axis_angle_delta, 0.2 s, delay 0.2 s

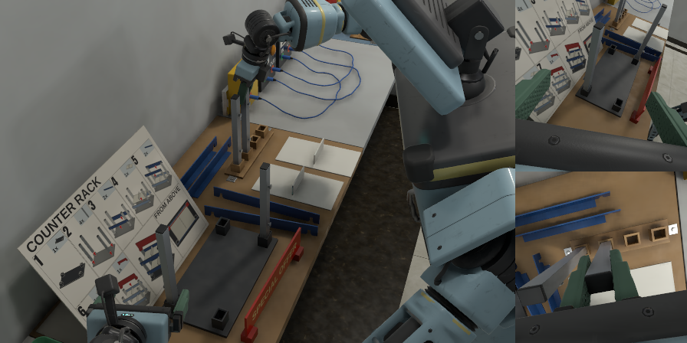R 504 -459 208, 25 -7 -96, -26 -96 0, 22. L 551 266 264, 5 -91 -40, -100 -5 -1, 110. Base. Camera 294 826 986, 10 -78 -62, -99 -13 -1

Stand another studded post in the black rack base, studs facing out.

right position: 0.0 0.0 2.1; rotation: 0.13 0.17 0.98 0.3; gripper: 0.0
left position: 0.0 0.0 0.0
base: 0.0 0.0 0.0
